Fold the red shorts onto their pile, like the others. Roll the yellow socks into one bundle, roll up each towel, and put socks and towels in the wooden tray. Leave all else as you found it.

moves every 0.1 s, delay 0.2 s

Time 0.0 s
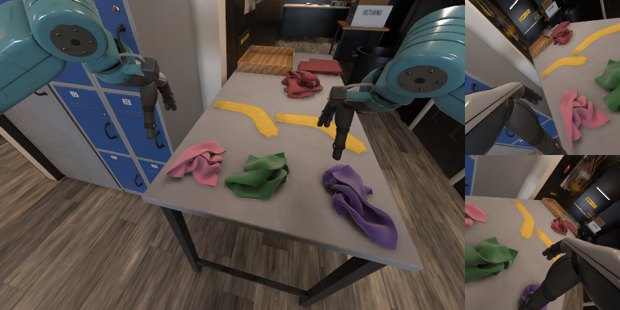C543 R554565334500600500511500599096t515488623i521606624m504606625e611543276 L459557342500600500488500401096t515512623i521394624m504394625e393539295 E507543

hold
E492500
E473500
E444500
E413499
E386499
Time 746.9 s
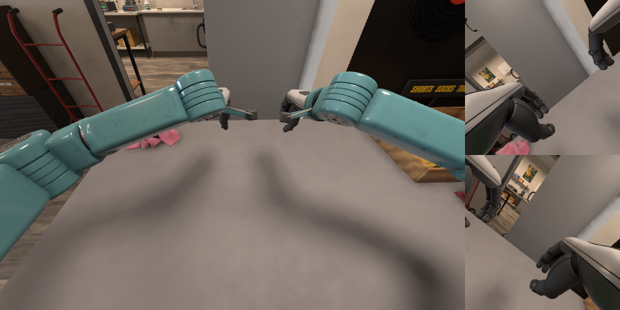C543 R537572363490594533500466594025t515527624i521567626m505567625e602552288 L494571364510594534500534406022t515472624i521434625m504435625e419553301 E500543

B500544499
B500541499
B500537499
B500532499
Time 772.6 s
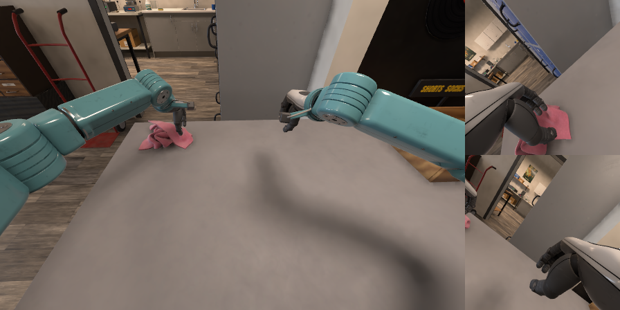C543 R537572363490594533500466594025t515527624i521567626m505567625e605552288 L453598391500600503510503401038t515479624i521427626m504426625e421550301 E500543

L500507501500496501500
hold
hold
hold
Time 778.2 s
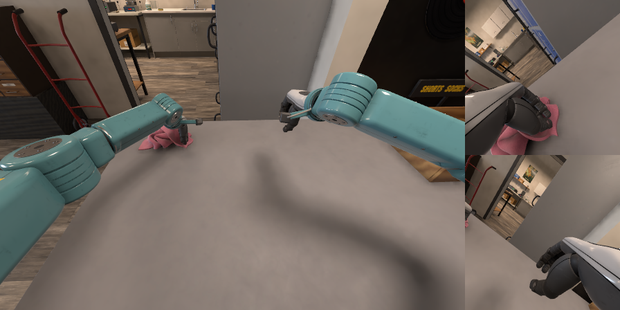C543 R537572363490594533500466594025t515527624i521567626m505567625e605552289 L452613394500600501519501402000t515461625i522446626m504450625e428556302 E500543

Lt501493498i499504499m500502499
Lt503482493i498510496m501506497
Lt504471486i497517492m501510495
L499504500t505468483i497521489m501511494
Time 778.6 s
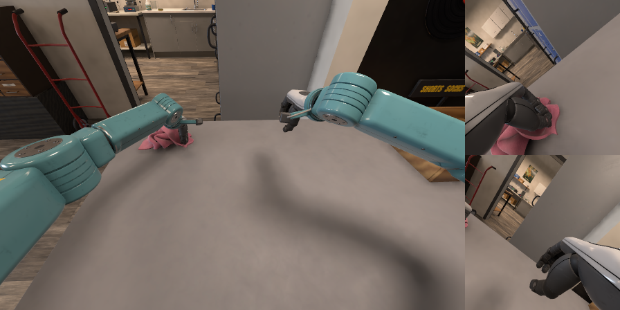C543 R537572363490594533500466594025t515527624i521567626m505567625e605552289 L452613394500600501519501402000t514459625i522451625m504452626e428556302 E500543

hold
hold
hold
L499501499
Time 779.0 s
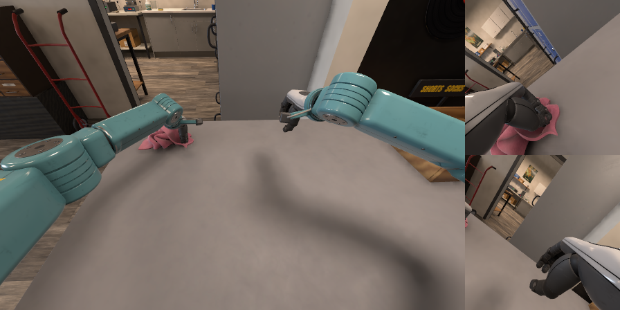C543 R537572363490594533500466594025t515527624i521567626m505567625e605552289 L452613394500600501519501402000t513454623i522452625m504454625e428556302 E500543

L499498499t504482491i498511494m500502497
L499493500t502507499i500492500m500489500
L499489500500501500500t502520502i501475502m499476501
L499490498500507500500t502526502i499477500m499473503
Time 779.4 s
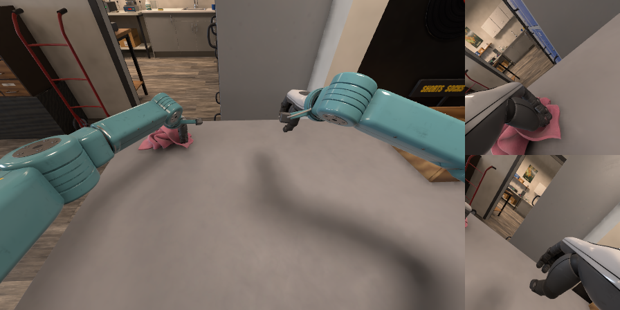C543 R537572363490594533500466594025t515527624i521567626m505567625e605552288 L452612393500600501519501402000t514454623i522449625m504451624e427555302 E500543

L497493496501512500500t500523502i499482500m500483501
L495495495501513500500m501492499
L496497495501514500500m501497499
L496499496501514500500
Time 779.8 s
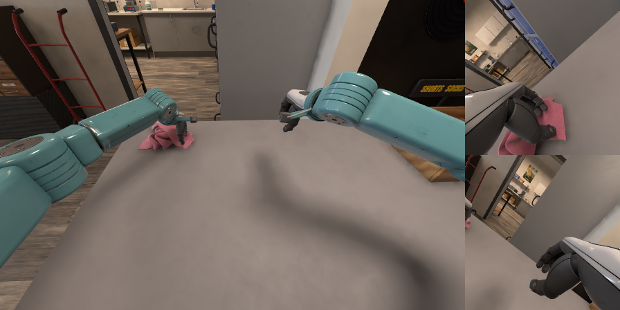C543 R537572363490594533500466594025t515527624i521567626m505567625e605552288 L450608392500600502505502400039t515480625i521426626m504427626e421555301 E500543

L496500496501514500500
L496499495501514500500
L496500495501514500500
L496501495500514499500
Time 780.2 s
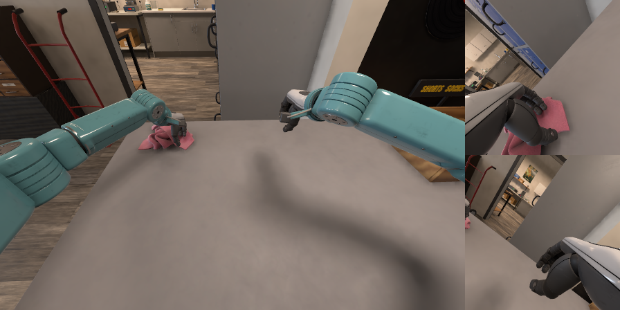C543 R537572363490594533500466594025t515527624i521567626m505567625e605552288 L449608390500600504487503401042t515482625i521425626m504425625e416556299 E500543

L496501496500514499500
L496501497501511500500
L497501497501508500500
hold
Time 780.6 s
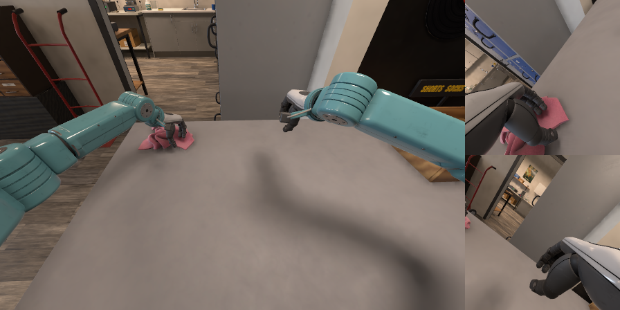C543 R537572363490594533500466594025t515527624i521567626m505567625e605552288 L447608388501600505465505406042t515482625i521425626m504425625e411557297 E500543

hold
hold
L500502500
L501504500
L501506499501501499500
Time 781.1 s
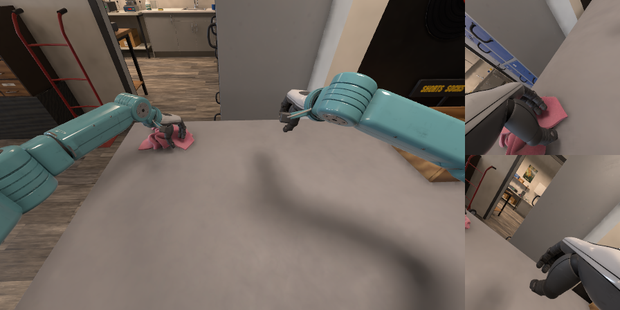C543 R537572363490594533500466594025t515527624i521567626m505567625e605552288 L447608388502600505462505408042t515482625i521425626m504425625e411558297 E500543

L502506499
L501507499501500499500
L501507499501500499500
L501506499
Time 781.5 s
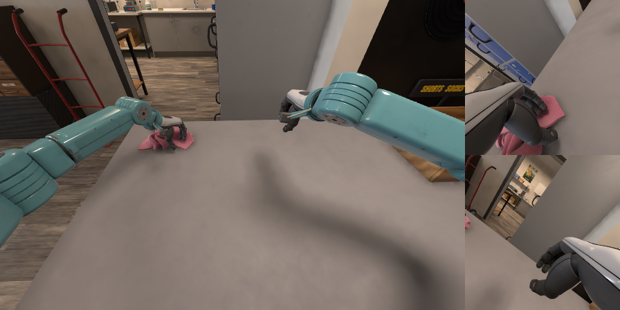C543 R537572363490594533500466594025t515527624i521567626m505567625e605552288 L448611388503600506461507408042t515482625i521425626m504425625e410559296 E500543

L501504499501500500500
hold
L500501500
hold
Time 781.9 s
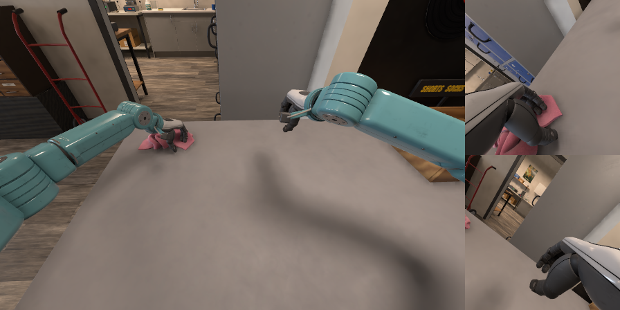C543 R537572363490594533500466594025t515527624i521567626m505567625e605552288 L448613387503600507461508408042t515482625i521425626m504425625e410561296 E500543

hold
L500501501501500499500t500492500i500506500m500505500e498497500
L500501501502500499500
L500501502502500499500i500506500m500505500
L501501502502500499500t500494500i500506500m500505500
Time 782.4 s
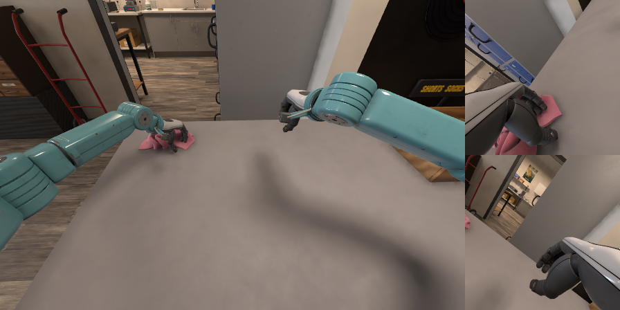C543 R537572363490594533500466594025t515527624i521567626m505567625e605552289 L448613388504600508461509408041t515481625i521426626m504426625e409560296 E500543

L501501502502500499500t500494500i500506500m500505500
L501501501503500499500t500494500i500506500m500505500
L500501501503500499500t500494500i500506500m500506500
L500501502502500499500t500494500i500506500m500506500
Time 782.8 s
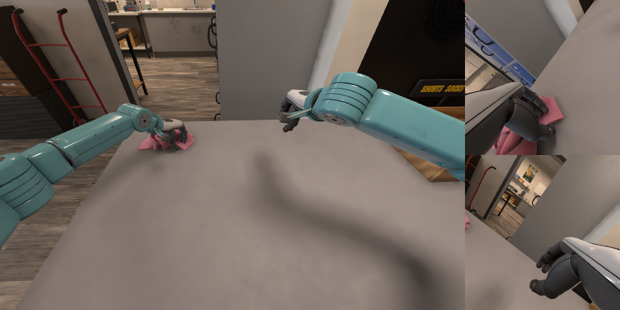C543 R537572363490594533500466594025t515527624i521567626m505567625e605552289 L448613389505599511461512409022t515472625i521435626m504433626e408561295 E500543

L500501502502500499500t500494500i500507500m500506500
L501501502502500499500t500493499i500507499m500506499
L501501502503500499500t500493499i500507499m500506499
L501501502503500499500t500494500i500506500m500505500
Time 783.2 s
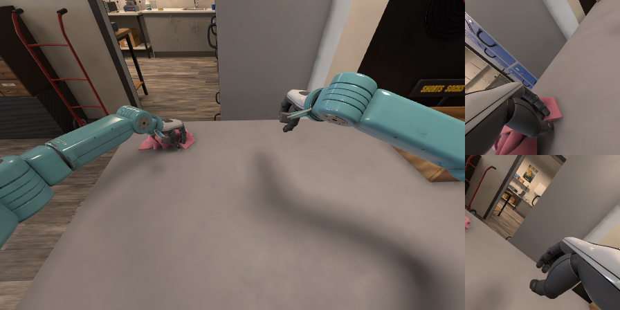C543 R537572363490594533500466594025t515527624i521567626m505567625e605552288 L449613389507599515462516409009t515465625i521443626m504440626e408561295 E500543

L500500501502500499500t500495500i500506500m500504501
L500501501502500499500t500492499i500507498m500505500
L500501501t500493499i500507498m500506500
Lt500496499i499504499m500507499
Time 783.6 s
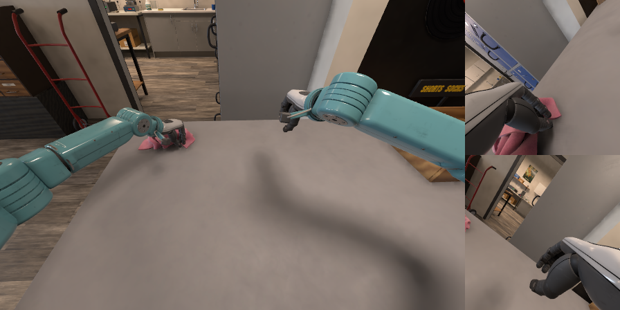C543 R537572363490594533500466594025t515527624i521567626m505567625e605552289 L449613390508598518462520410001t515462626i522446627m504445626e407562294 E500543

Lt501495498m500503499
Lt502482494i498511496m500506496
Lt504469488i498518492m501509494
Lt505461482i497523488m501512493
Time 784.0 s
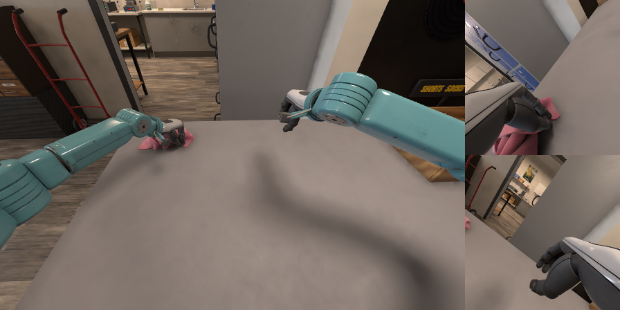C543 R537572363490594533500466594025t515527624i521567626m505567625e605552288 L449613390508598519462521410000t514462626i521449626m504448626e407562294 E500543

Li498519490
hold
Lt507469484
hold
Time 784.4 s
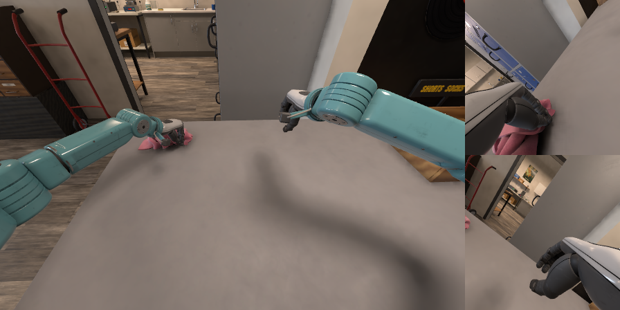C543 R537572363490594533500466594025t515527624i521567626m505567625e605552289 L449613390508598519462521410000t511454624i521457623m501448625e407562294 E500543

L500499500
L500497500t508469484
L500493499
L500489498
L500487497500499500500
L500488496500498500500
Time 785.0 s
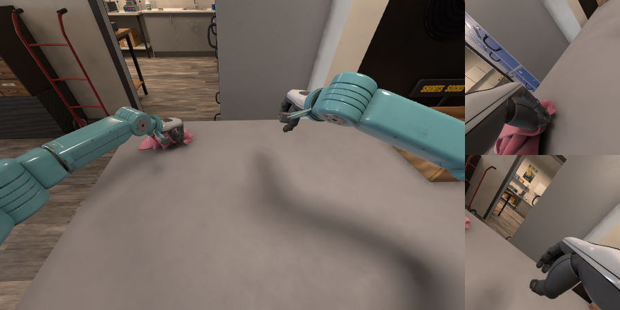C543 R537572363490594533500466594025t515527624i521567626m505567625e605552288 L449611390508598519462521410000t511454624i521456623m501448626e406562294 E500543

L499488496499496500500
L499488496498493501500
L499489496498493501500
L499492496498494500500
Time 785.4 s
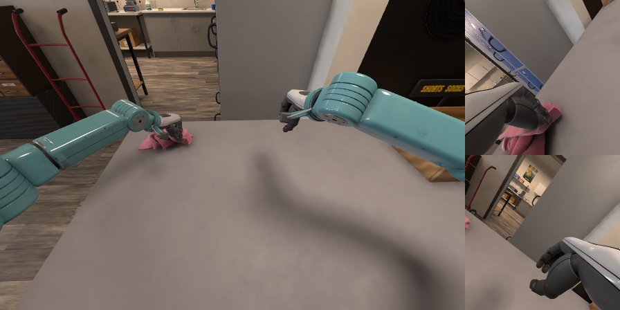C543 R537572363490594533500466594025t515527624i521567626m505567625e605552288 L449605388507598519466520408000t511454624i521456623m501448626e404559293 E500543

L499495498499496500500
hold
L501500500
hold
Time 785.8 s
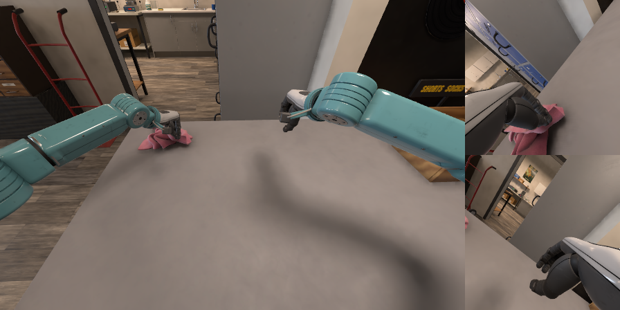C543 R537572363490594533500466594025t515527624i521567626m505567625e605552288 L448602387505598517473518405000t511454624i521456623m501448626e403557293 E500543

hold
Rt500499500i500501499m500501500 L500499500
R500499499500499500500t500493500i500507499m500507500 L500494498
R500498497501498501500i500508500m500508500 L499486497501500500500
R500496494501498501500 L498478495502501500500
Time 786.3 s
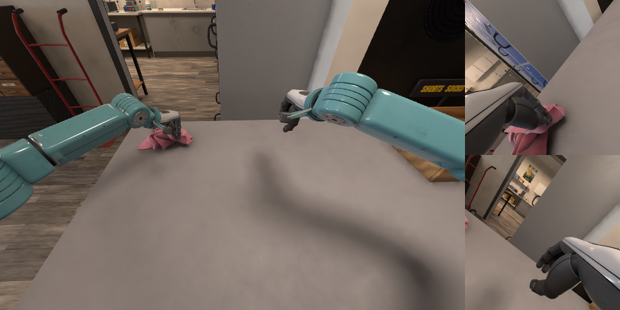C543 R537572363490594533500466594026t515526624i521567625m505567625e605552288 L448602387505598517473518405000t511454624i521456623m501448626e402557293 E500543

R501495493501497502500 L498472493503501499500
R501494493501496502500 L498469492503501499500
R501494492501496502500 L499468491503502499500e488486494
R500494492501496502500 L500469491503502499500e488486494
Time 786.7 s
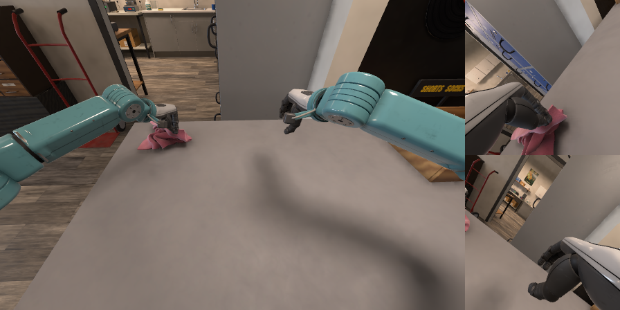C543 R537571361487593534497465594039t515520624i521574625m505574625e607552287 L448593385506598520472521406000t511454624i521456623m501448626e399555291 E500543

R500494492502496502500 L499469490504502499500e489488494
R500493492502496502500 L500470490504503499500
R500493491501496502500 L500469489504503498500
R501494491501495503500 L501470488504503498500
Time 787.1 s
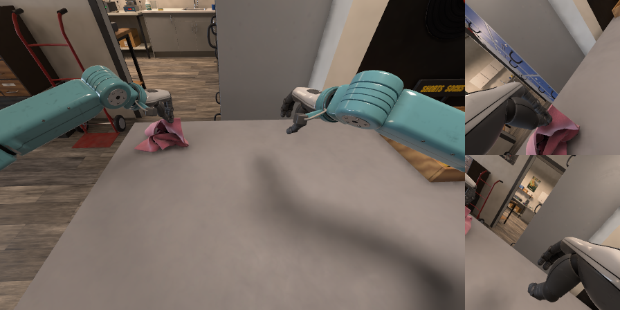C543 R537568357482592535492463593040t515520624i521574625m505575625e610552284 L448580381508597525470526408000t511454624i521456623m501448626e394549288 E500543

R501493491502495503500 L502470488505503498500
R501492490502495502500 L503471487505503498500
R500492490502495502500 L503471486505503498500
R500492491502495503500 L504471486505503498500
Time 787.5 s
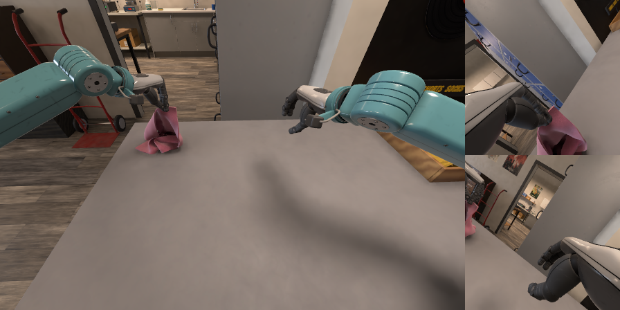C543 R537565354476590536488460591040t515520624i521574625m505575625e614551280 L448567376512594531467533412000t511454624i521456623m501448626e389546285 E500543

R501492491501494503500 L504471486506504497500
R501492490501494503500 L505472485506504497500e491491491
R501492489502494503500 L505472485505504497500
R501492489502494503500 L505472484505504498500
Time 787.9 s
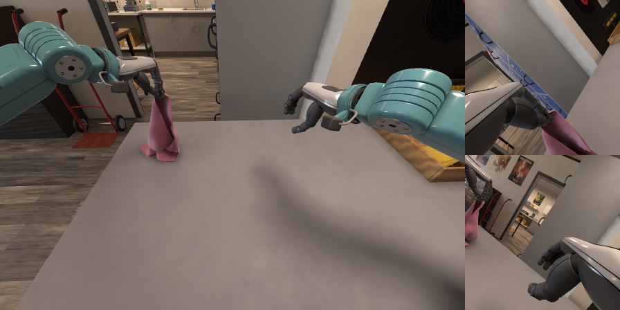C543 R537562349470588536482457589040t515520624i521574625m505575625e618551276 L450554370517591538464542417000t511454624i521456623m501448626e386544282 E500543

R501492490501494503500 L505473484505503498500
R500492490501494503500 L506473484505503497500
R500491489501494503500 L506474484505503497500
R501491489501494503500 L506473483505503498500
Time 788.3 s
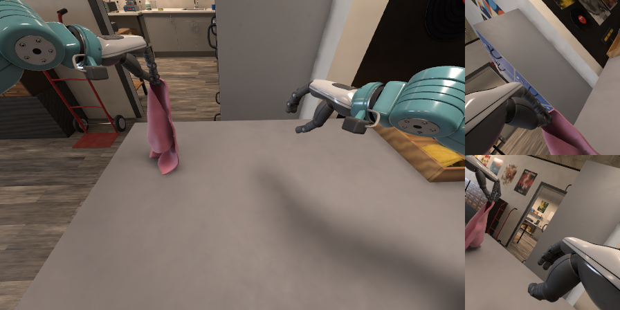C543 R537557344462586535475454585040t515520624i521574625m505575625e622549270 L453540363522586545461550423000t511454624i521456623m501448626e382540278 E500543

R501491489502493503500 L507474482504503498500
R501491488501493503500 L507474482504503497500
R501491488501493504500 L508475482504503497500
R500490488501493504500 L509475482504503498500
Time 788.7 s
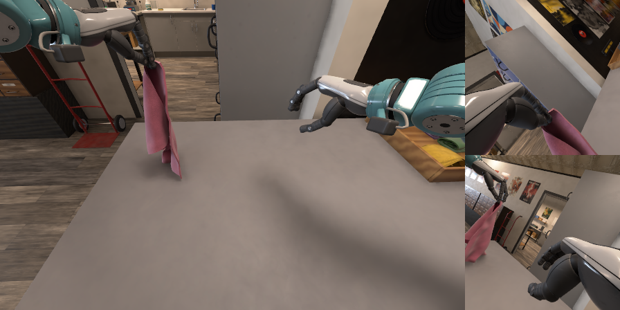C543 R537554340456583534470451582040t515520624i521574625m505575625e625548267 L455530357527583549460556428000t511454624i521456623m501448626e381538277 E500543

R500491488501493503500 L510476481504503498500
R500491488501493503500 L510476481504503498500e499489497
R501491488501492504500 L510477481503503498500
R501490488501492504500 L510477480503503498500
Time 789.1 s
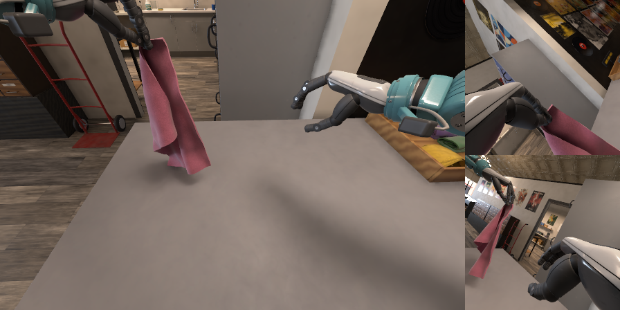C543 R537550334449580530464448578040t515520624i521574625m505575625e627547262 L459519349532578553459562433000t511454624i521456623m501448626e380535276 E500543

R500490488501492503500 L511478479503503497500
R500491488500492503500 L511478480503503497500
R500491488500493504500 L511479480503503498500
R501492490501494503500 L510483484503502499500
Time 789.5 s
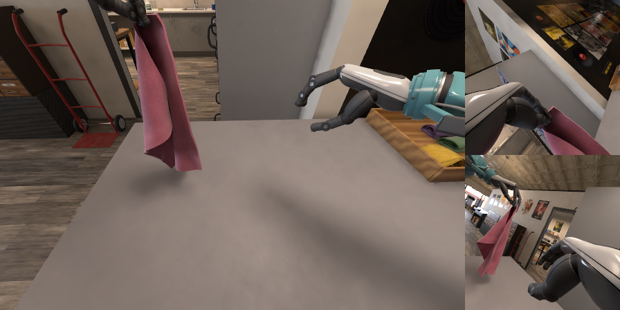C543 R536545329441577525458445572040t515520624i521574625m505575625e629546258 L464509340537574556459567438000t511454624i521456623m501448626e380530275 E500543

R500495492501495502500 L507488488502501499500
R500498496 L504494494
R500499499 L501498498
hold
